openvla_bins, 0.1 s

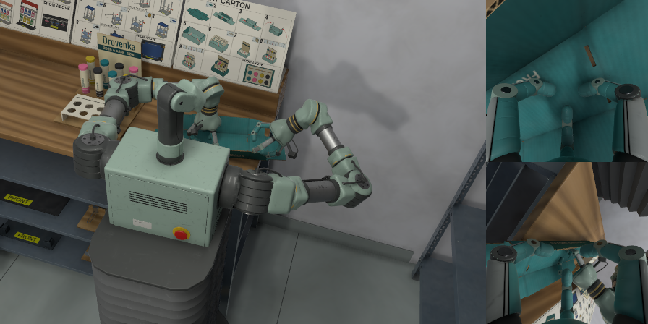R 42 -46 1746, -78 46 42, -63 -57 -53, 44, tips 0 -30 132, 26 15 132, -26 15 132. L -133 -67 1873, -10 73 67, -99 -6 -9, 37, tips 0 27 131, 23 -13 131, -22 -13 131. Base. Camera 1232, 11 -73 -68

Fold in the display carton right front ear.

127 133 135 128 128 128 80 128 128 128 128 128 128 128 128 128 128 128 128 128 128 128 67 128 128 129 128 128 128 127 128 129 128 128 128
